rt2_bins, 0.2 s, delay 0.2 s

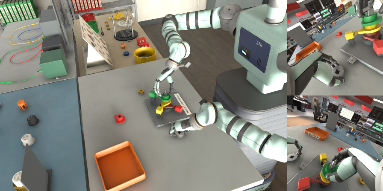R 476 -44 103, 0 39 -92, 100 0 0, 37, tips 12 15 105, 20 64 106, 5 64 106. L 474 124 16, -5 -29 -95, -99 17 0, 31, tips 13 -17 104, 20 -60 105, 5 -61 105. Base. Camera 736 682 754, -16 -74 -65, -96 27 -7

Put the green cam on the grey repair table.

0 128 128 128 128 128 128 220 127 121 131 128 129 129 128 129 129 128 128 128 128 128 128 139 128 130 128 128 127 128 128 127 128 128 128 128
